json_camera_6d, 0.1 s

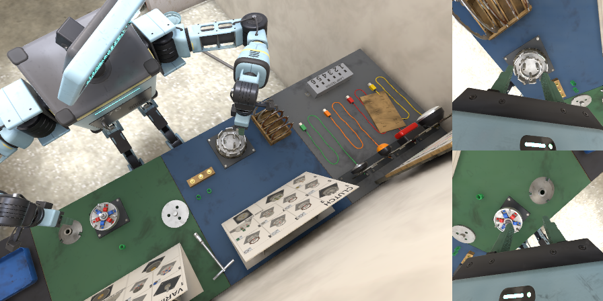R -554 234 849, 1 37 93, -100 -8 4, 60. L 65 -98 977, 2 37 93, -22 91 -36, 58. Base. Camera 1053, -1 -37 -93
{"right": {"position": [-0.554, 0.234, 0.849], "rotation": [-0.090, 0.926, -0.367, -0.996, -0.081, 0.040], "gripper": 0.060}, "left": {"position": [0.065, -0.098, 0.977], "rotation": [0.975, 0.196, -0.104, -0.220, 0.907, -0.359], "gripper": 0.058}, "base": [0.000, 0.000, 0.000]}

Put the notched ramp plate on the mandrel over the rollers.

{"right": {"position": [-0.553, 0.234, 0.849], "rotation": [-0.090, 0.926, -0.367, -0.996, -0.081, 0.039], "gripper": 0.060}, "left": {"position": [0.065, -0.097, 0.977], "rotation": [0.975, 0.196, -0.103, -0.220, 0.907, -0.359], "gripper": 0.058}, "base": [-0.004, -0.023, 0.001]}
